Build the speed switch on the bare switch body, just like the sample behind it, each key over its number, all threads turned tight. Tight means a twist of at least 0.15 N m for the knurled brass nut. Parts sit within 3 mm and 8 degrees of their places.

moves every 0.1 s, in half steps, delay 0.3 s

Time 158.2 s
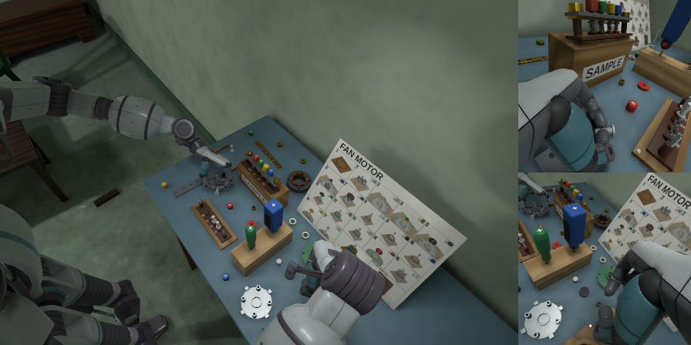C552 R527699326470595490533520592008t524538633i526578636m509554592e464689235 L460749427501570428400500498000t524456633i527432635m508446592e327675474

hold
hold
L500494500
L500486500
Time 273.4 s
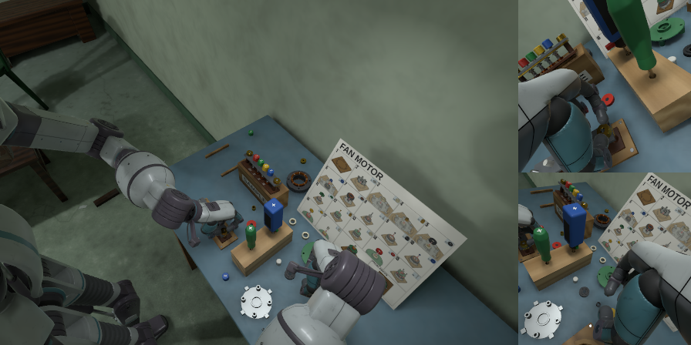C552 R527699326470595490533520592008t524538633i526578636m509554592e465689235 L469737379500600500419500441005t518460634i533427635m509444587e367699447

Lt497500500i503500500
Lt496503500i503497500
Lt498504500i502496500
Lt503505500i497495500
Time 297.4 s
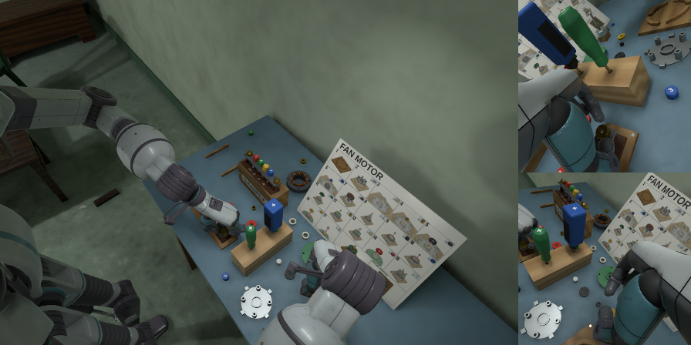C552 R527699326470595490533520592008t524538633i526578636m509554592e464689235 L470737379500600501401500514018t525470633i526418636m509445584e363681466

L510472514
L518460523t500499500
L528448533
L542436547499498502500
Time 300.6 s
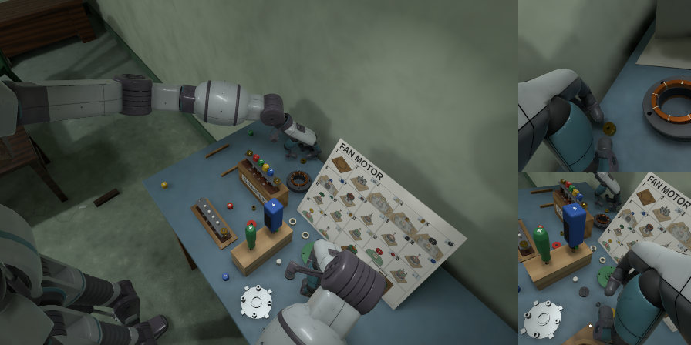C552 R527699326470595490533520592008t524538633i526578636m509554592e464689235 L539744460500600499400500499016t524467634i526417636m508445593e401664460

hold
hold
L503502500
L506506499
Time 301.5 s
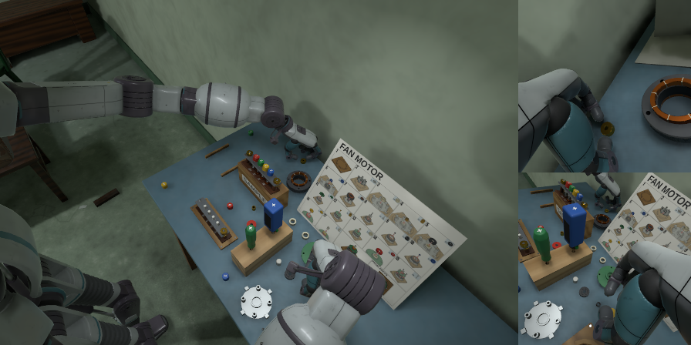C552 R527699326470595490533520592008t524538633i526578636m509554592e464689235 L539745460500600499400500499016t524467634i526417636m508445593e403665459

L504512498
L503512500
L502512501
L500512500
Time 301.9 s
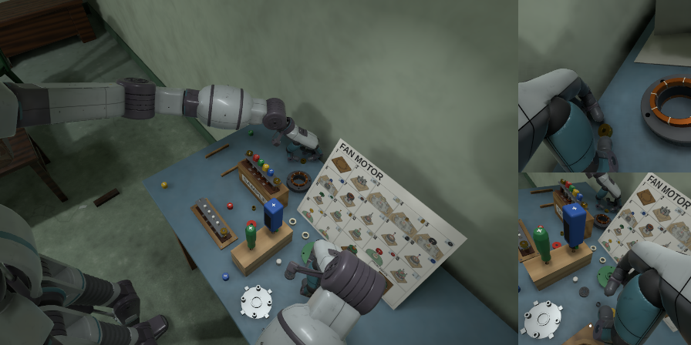C552 R527699326470595490533520592008t524538633i526578636m509554592e464689235 L541747460500600499400500499016t524467634i526417636m508445593e404665457

L500512500
L500500500
hold
Li500499501
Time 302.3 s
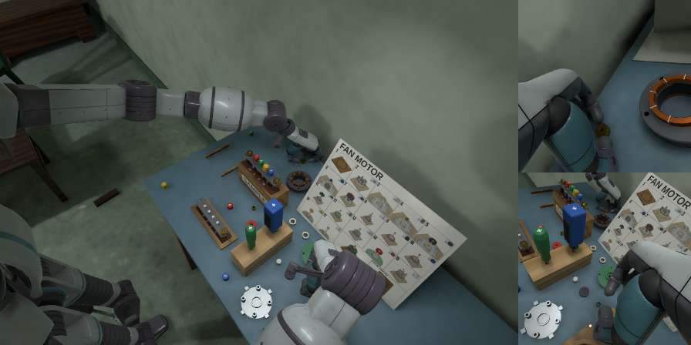C552 R527699326470595490533520592008t524538633i526578636m509554592e464689235 L541749460500600499400500499015t524467634i526417635m508445593e405666455

hold
hold
hold
L497500500t500498500i500502501
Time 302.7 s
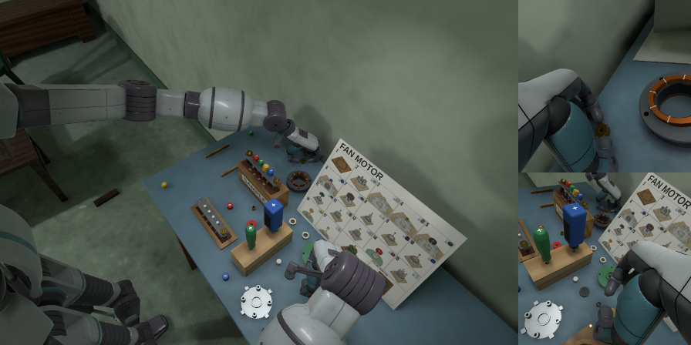C552 R527699326470595490533520592008t524538633i526578636m509554592e464689235 L541749459500600499400500499015t524467634i526417635m508445593e405666455

Lt500495500i500505500
hold
Li501506500
Li501505500
Lt500499500i500502500
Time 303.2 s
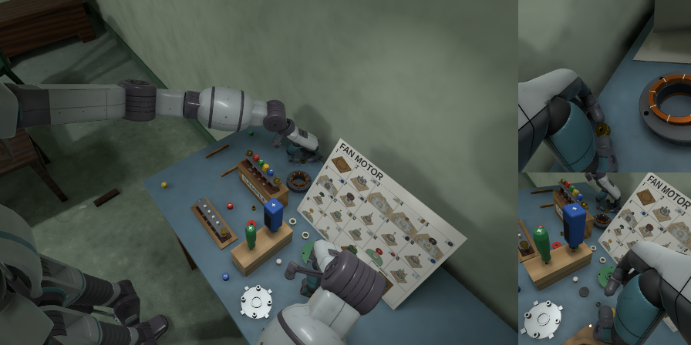C552 R527699326470595490533520592008t524538633i526578636m509554592e464689235 L541749460500600499400500499011t524464634i526420635m508445593e405666456

Lt500501499i500501499
L499500502t500498498i500503498m501500497
L499492502t501496497i501505497m501501496
L497482500
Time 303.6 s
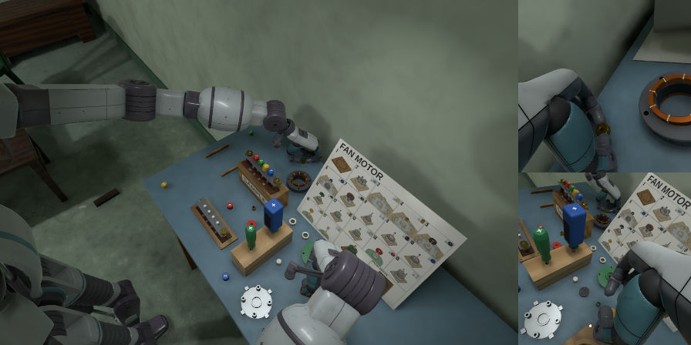C552 R527699326470595490533520592008t524538633i526578636m509554592e464689235 L541749460500600499400500499008t524462634i526424636m508445593e405666456

L494464501t501494498i501506498m500500496
L486452502500498500500i501505499m500500496
L468442504500494500500m500500496
L445444508500492500500i501505498m500500496
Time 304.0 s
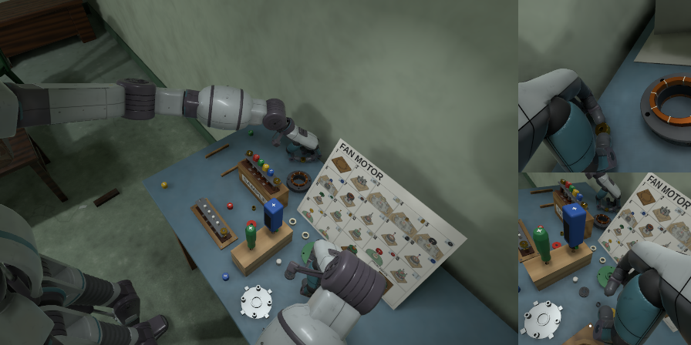C552 R527699326470595490533520592008t524538633i526578636m509554592e464689235 L541747460500600500400500499006t524462632i527425634m509446589e404666457

L420454509500488500500t501494498i501506498m500500496
L403462509500486500500e401492559
L392472506499484502500m500500496
L390476505497484500500
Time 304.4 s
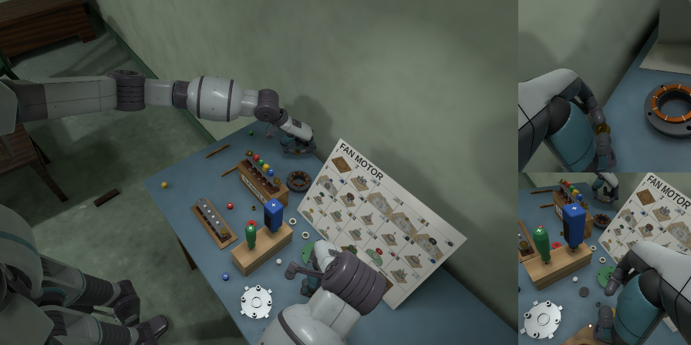C552 R527699326470595490533520592008t524538633i526578636m509554592e464689235 L533736461500600500400500495006t524462633i527426635m509446584e396663465

L388482499497484500500
L390482493499484502500m500498499
L391480484499484502500e404490527
L391484474499484502500e409488524
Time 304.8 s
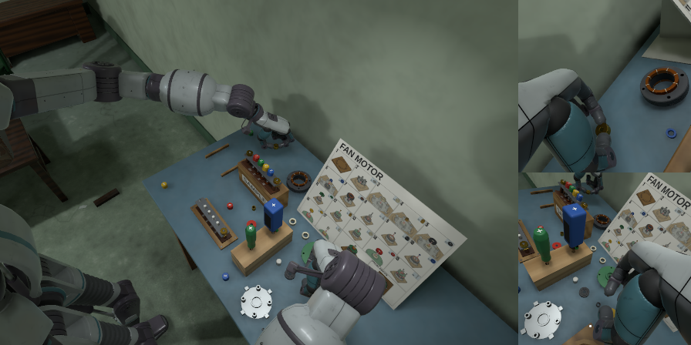C552 R527699326470595490533520592008t524538633i526578636m509554592e464689235 L512730462501600500401501483006t524462633i527426635m509446580e375663475

L394484463499484502500
L399484452498484503500
L407482441499484504500
L414486431500484503500
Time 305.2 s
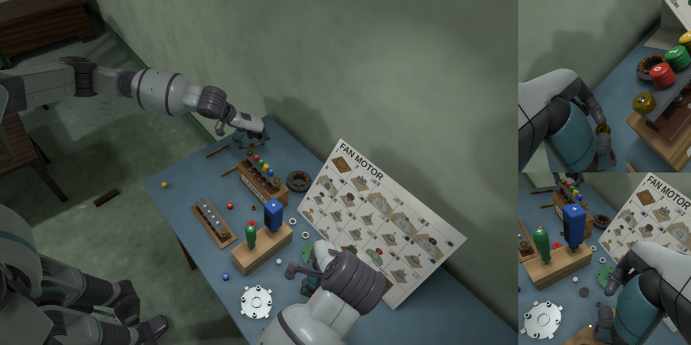C552 R527699326470595490533520592008t524538633i526578636m509554592e464689235 L489726459502600500404502472006t524462633i527426635m509444579e354661481

L419492420499484502500e460510494
L426498415499484502500e473516490
L433504408500484503500e487526483
L438516404500484503500e497540476
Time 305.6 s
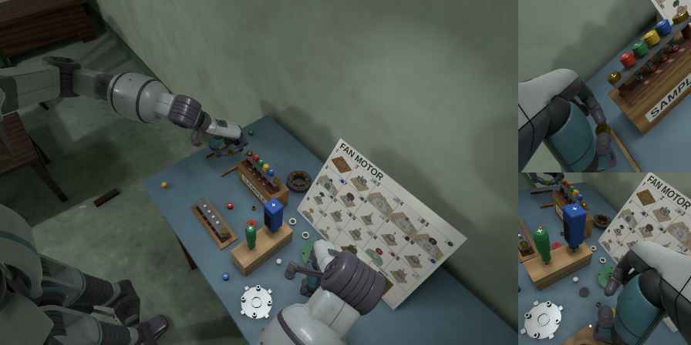C552 R527699326470595490533520592008t524538633i526578636m509554592e464689235 L471723447501600500408501461006t524462633i527426635m509444579e340662482

L445522402500484503500e507550470
L449528402499484502500e511556464
L456534410499486502500e514558460
L464536423500488503500e513554460
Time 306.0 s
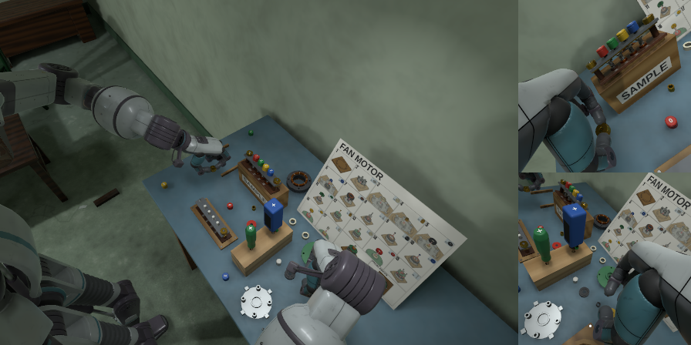C552 R527699326470595490533520592008t524538633i526578636m509554592e464689235 L457724429501600500413501451006t524462633i527426635m509444579e335667479

L474536444500490503500e510544468
L484524464e508528479
L491516481e504514488
hold
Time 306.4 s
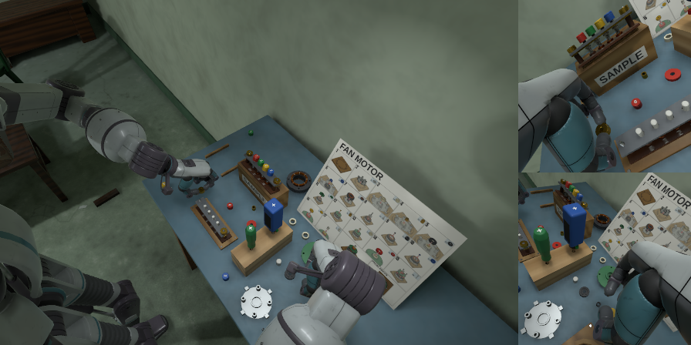C552 R527699326470595490533520592008t524538633i526578636m509554592e464689235 L448730412500600500418500443006t524462633i527426635m509444579e336678472

hold
hold
hold
L502502501
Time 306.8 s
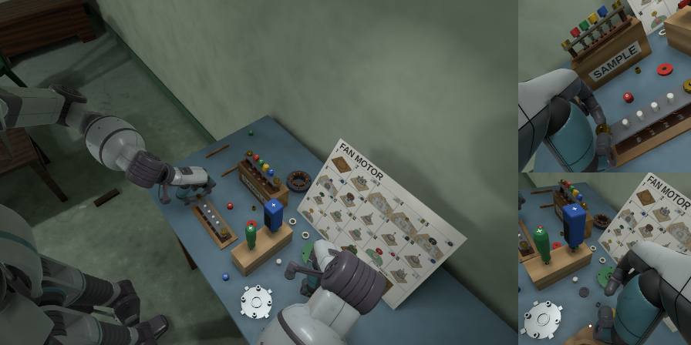C552 R527699326470595490533520592008t524538633i526578636m509554592e464689235 L447733409500600500419500441006t524462633i527426635m509444579e337681469

L502504501
L502506501
L503508500
L500512500
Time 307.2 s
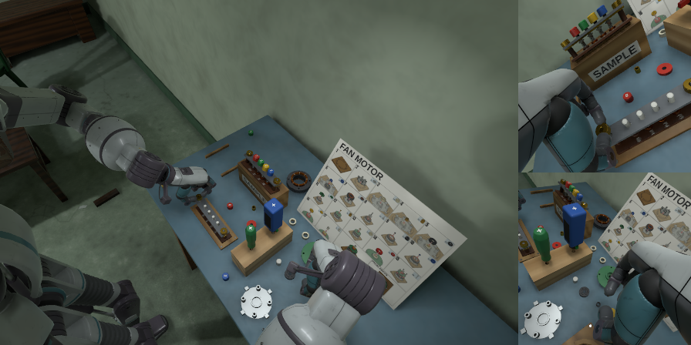C552 R527699326470595490533520592008t524538633i526578636m509554592e464689235 L447733409500600500419500442006t524462633i527426635m509444579e337681469

L500512500
L500512500
L500510500
L500510500
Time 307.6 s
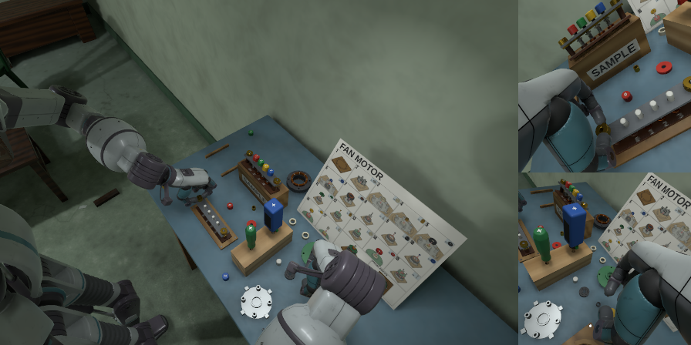C552 R527699326470595490533520592008t524538633i526578636m509554592e464689235 L447735409500600500419500442006t524462633i527426635m509444579e336682469

L500510500t502494498
hold
L500500500
hold
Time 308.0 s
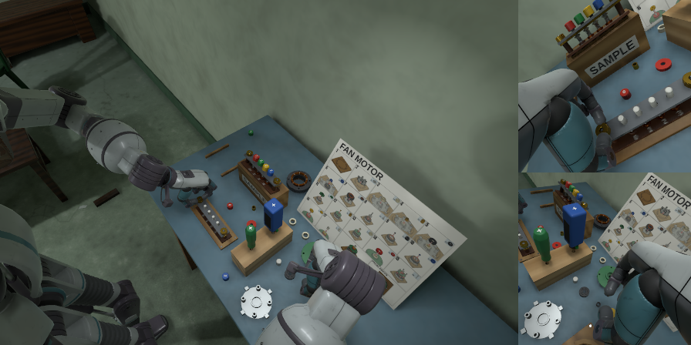C552 R527699326470595490533520592008t524538633i526578636m509554592e464689235 L447737409500600500419500442006t524462633i527426635m509444579e336682468

hold
hold
hold
hold
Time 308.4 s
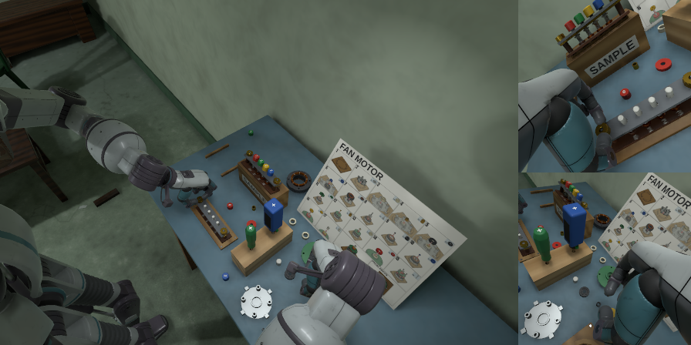C552 R527699326470595490533520592008t524538633i526578636m509554592e464689235 L447737409500600500419500442007t525462633i527426635m509444579e336683468

Lt500497499i500503499m500500501
Lt500501500i500497500m500500502
Lt500503500i500495500m500500503
L500500500m500500504
Lt501502500
Lt502501500i499499500m500500503
hold
Lt501498500i499503500m500500502
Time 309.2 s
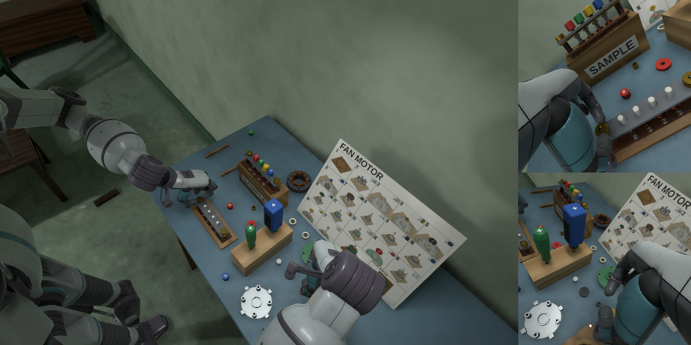C552 R527699326470595490533520592008t524538633i526578636m509554592e464689235 L447737409500600500419500442011t524464633i527422635m509444582e336683468

Lt501495499i501506499
Lt500492498i501509498
Lt499493498i501508498m500500501
hold
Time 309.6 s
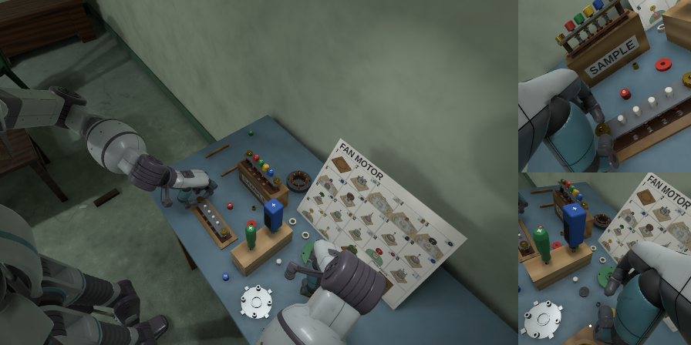C552 R527699326470595490533520592008t524538633i526578636m509554592e464689235 L447737409500600500419500442011t526464633i526422635m509444585e336683468

Lt497494498i502506498
Lt496494499i503506498m500500501
Lt495493499i505507498
Lt495492498i505507497
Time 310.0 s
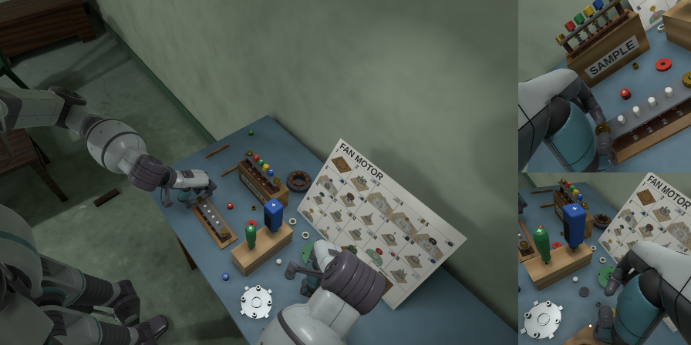C552 R527699326470595490533520592008t524538633i526578636m509554592e464689235 L447737409500600500419500441006t525462633i527426635m509444586e336683468

Lt495491498i504508498
Li503508497
Lt498491498
Lt497497499i503502499
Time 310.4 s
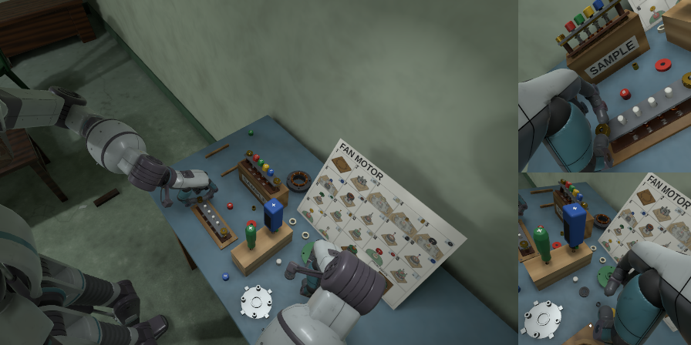C552 R527699326470595490533520592008t524538633i526578636m509554592e464689235 L447737409500600500419500442004t518460633i534428635m509444587e336683468

Lt496500500i503499500
Lt496501500i503497500
Lt499503500i501496500
Lt505504500i495494500
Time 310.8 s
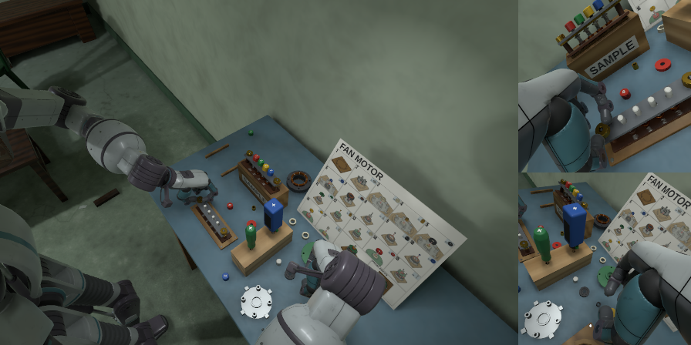C552 R527699326470595490533520592008t524538633i526578636m509554592e464689235 L447737409500600500419500442000t513458633i538430635m509444587e336683468

Lt512505500i490494500
Lt514504500i487495500
Li491499499
Lt505498499i496504499
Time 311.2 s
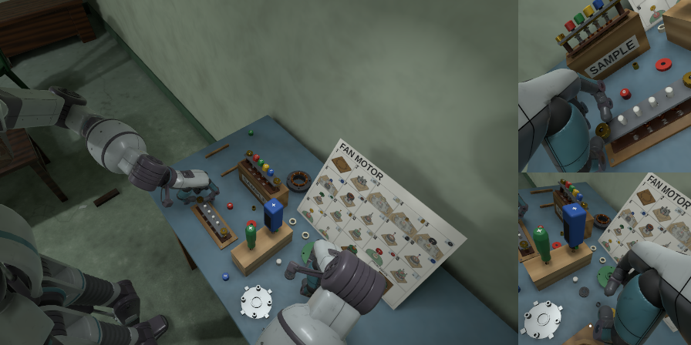C552 R527699326470595490533520592008t524538633i526578636m509554592e464689235 L447737409500600500419500441007t514461633i537425635m509444587e336683468

Lt502494499i500508499
Lt501492498i501508499
Lt499493498
Lt498494498i502506498
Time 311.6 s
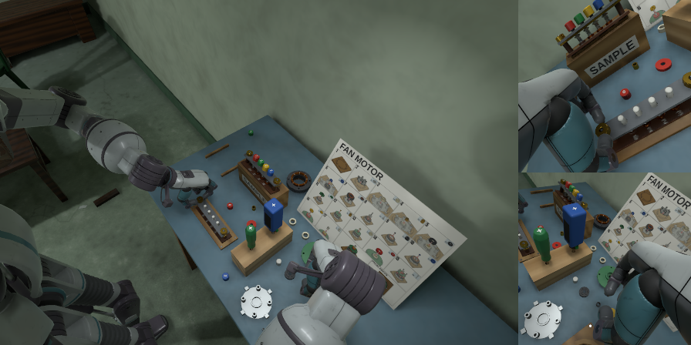C552 R527699326470595490533520592008t524538633i526578636m509554592e464689235 L447737409500600500419500441009t526464633i527424634m509444587e336683468

Lt497494498i503506498
Lt496493498i504506497
Lt495493498i504507497
Lt495492498i504508497
Lt496491498i504508498
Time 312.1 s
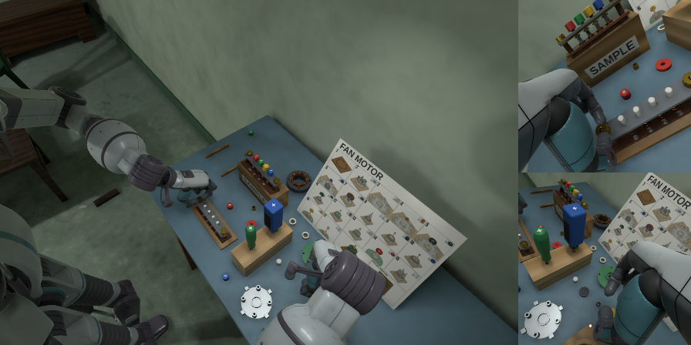C552 R527699326470595490533520592008t524538633i526578636m509554592e464689235 L447737409500600500419500442006t524462633i528426635m509444587e336683468

Lt497490498i503509498
hold
Lt496498500i502500500
Lt496501500i503496500
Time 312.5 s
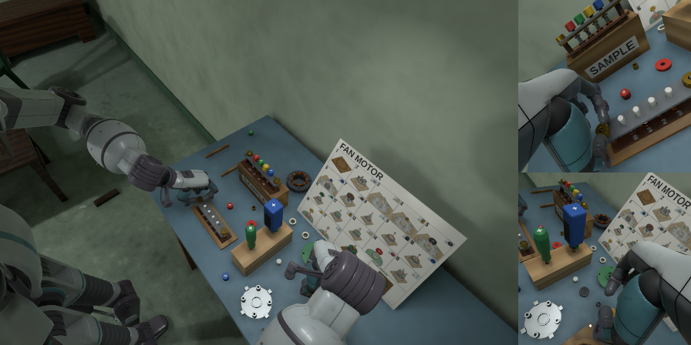C552 R527699326470595490533520592008t524538633i526578636m509554592e464689235 L447737409500600500419500442004t517460633i535428635m509444587e336683468

Lt497503500
Lt503504499i498494499
Lt510505499i492494499
Lt514505500i487494500
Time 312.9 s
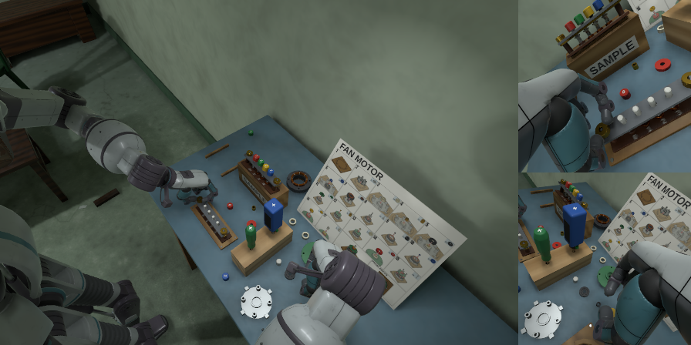C552 R527699325470595490533520592008t524538633i526578636m509554592e464689235 L447737409500600500419500442001t511458633i539430635m509444587e336683468

Lt512503500i489497500
Lt507499500i494502500
Lt503495499i499507499
Lt501492499i501509499
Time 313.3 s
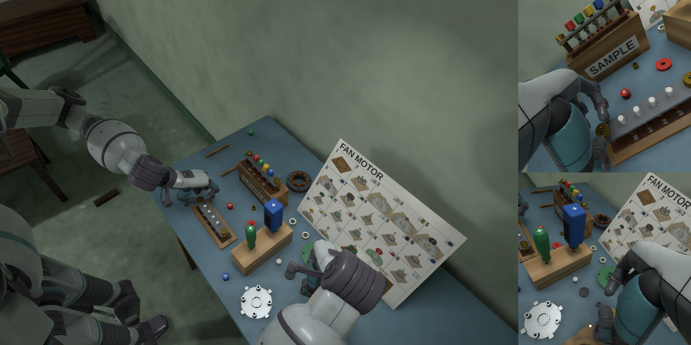C552 R527699326470595490533520592008t524538633i526578636m509554592e464689235 L447737409500600500419500441010t519464632i533422635m509444587e336683468

Lt499493498i501507498
hold
Lt497494498i502506498
Lt496493498i503506497
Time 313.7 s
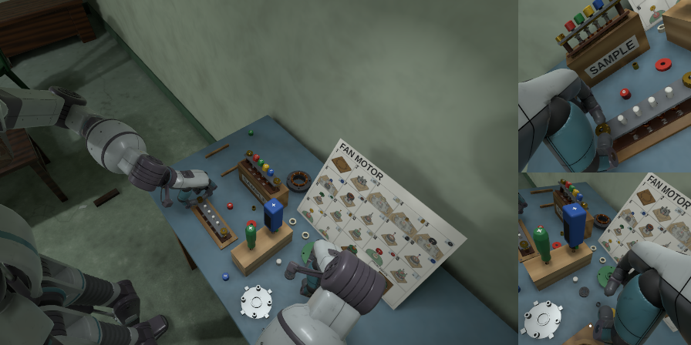C552 R527699326470595490533520592008t524538633i526578636m509554592e464689235 L447737409500600500419500442007t526462633i527426635m509444587e336683468

Lt495493498i505507497
Lt495492498i505508497
Lt495491498i504509498
Lt497490498i503509498
Lt498491498
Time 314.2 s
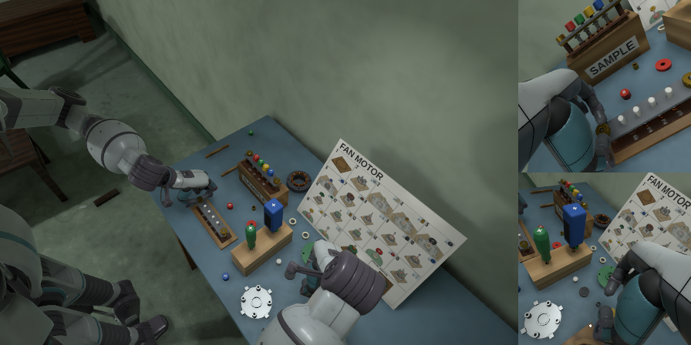C552 R527699326470595490533520592008t524538633i526578636m509554592e464689235 L447737409500600500419500442006t520461633i531426635m509444587e336683468

Lt497497500i502501500
Lt496501500i503498500
Li503496500
Lt500504499i500495499
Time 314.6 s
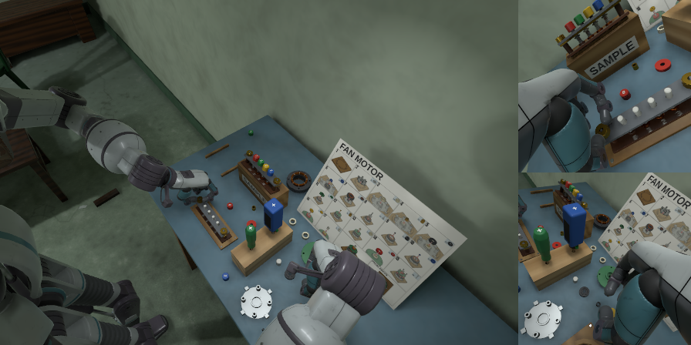C552 R527699325470595490533520592008t524538633i526578636m509554592e464689235 L447737409500600500419500442000t514458633i537431635m509444587e336683468

Lt507505499i494494499
Lt513505500i489494500
Lt514504500i488496500
Lt509501500i492500500
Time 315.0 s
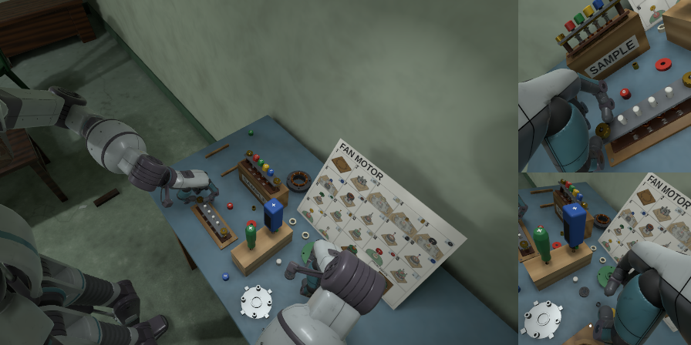C552 R527699326470595490533520592008t524538633i526578636m509554592e464689235 L447737409500600500419500441003t510459633i540427635m509444587e336683468

Lt504497499i497505499
Lt501493499i500508499
Lt499492498i501508498
hold
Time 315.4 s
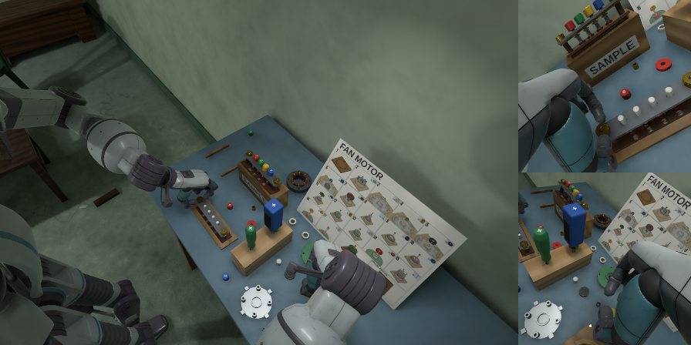C552 R527699326470595490533520592008t524538633i526578636m509554592e464689235 L447737409500600500419500441012t525465633i527422635m509444587e336683468

Lt498494498i502506498
Lt497494498i503506498
Lt496493498i505507498
Lt495492498
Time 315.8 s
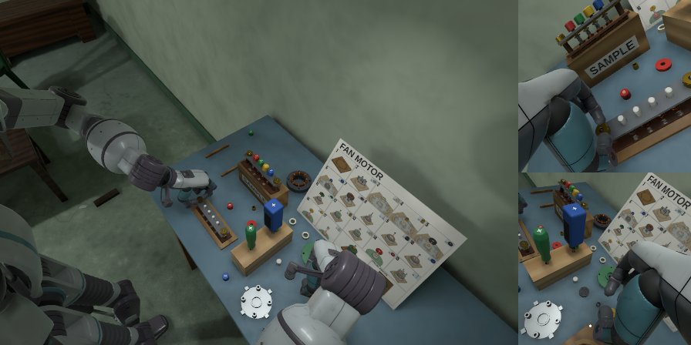C552 R527699326470595490533520592008t524538633i526578636m509554592e464689235 L447737409500600500419500441007t525462633i527426635m509444587e336683468

Lt495491498i504508497
Lt496491498i503508497
Lt497491498
Lt497497500i503503500
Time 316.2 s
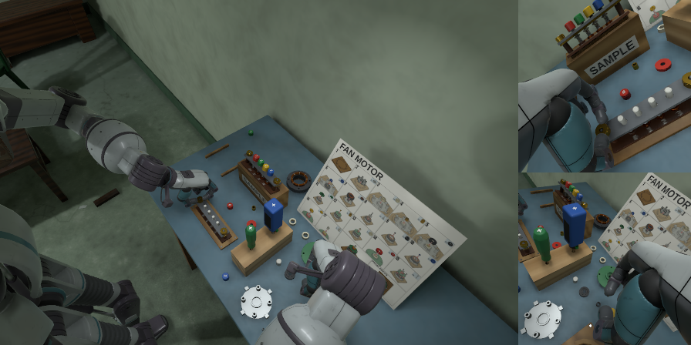C552 R527699326470595490533520592008t524538633i526578636m509554592e464689235 L447737409500600500419500441005t520461633i532427635m509444587e336683468

Lt497499500i503500500
Lt496502500i503497500
Lt498503500i502496500
Lt504504500i497494500
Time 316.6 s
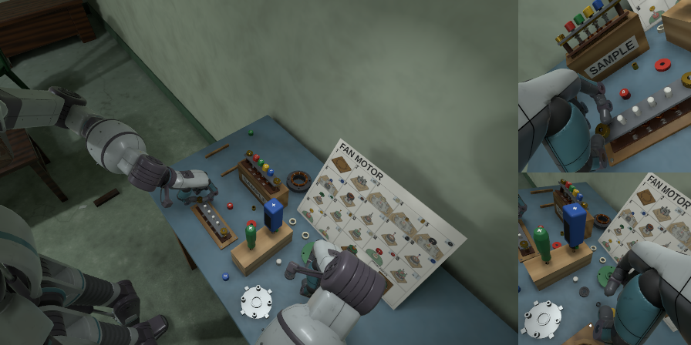C552 R527699325470595490533520592008t524538633i526578636m509554592e464689235 L447737409500600500419500442000t513458633i537430635m509444587e336683468

Lt511505500i491494500
Lt514504500i487495500
Lt511502500i490498500
Lt506498499i495503499
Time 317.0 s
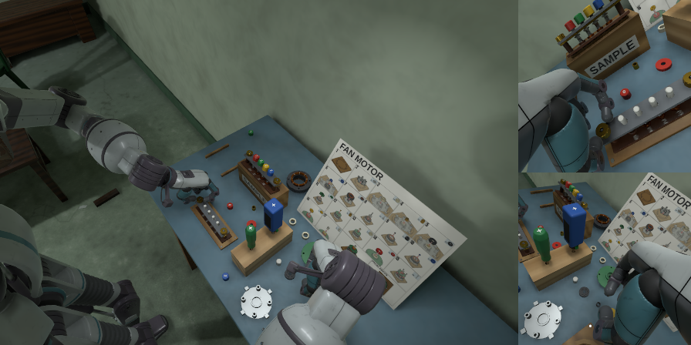C552 R527699326470595490533520592008t524538633i526578636m509554592e464689235 L447737409500600500419500441005t511460633i539426635m509444587e336683468

Lt502495499i499507499
Lt501493498i501508498
Lt499494498i501507498
hold
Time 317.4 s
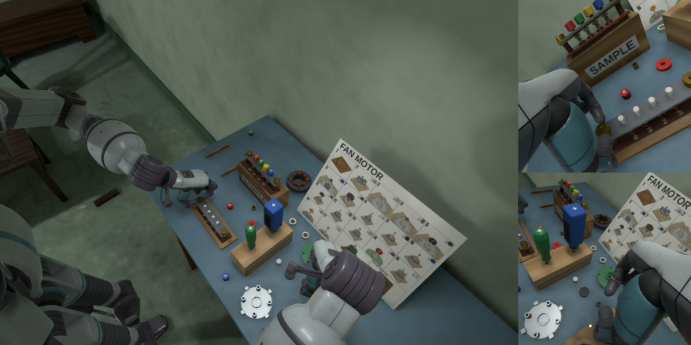C552 R527699326470595490533520592008t524538633i526578636m509554592e464689235 L447737409500600500419500441010t525464633i527423635m509444587e336683468

Lt497494498i502506498
Lt496493498i504506498
Lt495493498i505507498
Lt495492498i505507498
